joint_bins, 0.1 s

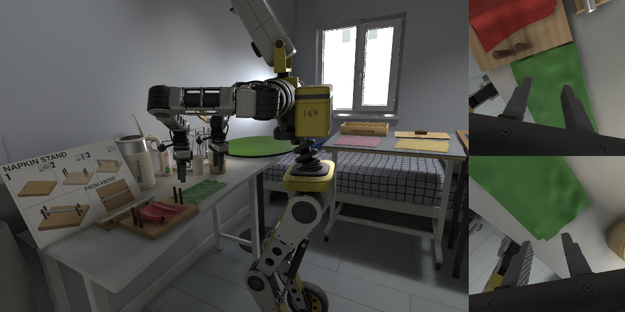R joints 92 22 -114 114 -106 75 44, 365 -69 854, 14 -10 -98, 77 -61 17, 40. L joints 96 22 -118 94 90 -71 -61, 447 110 853, 3 15 -99, 73 -67 -8, 40. Torso joints 411. Base. Camera -188 1001 1240, 39 -88 -28, -92 -38 -7

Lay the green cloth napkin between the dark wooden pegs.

126 125 132 134 118 133 166 92 126 127 134 122 133 128 92 93 129 128 128 128
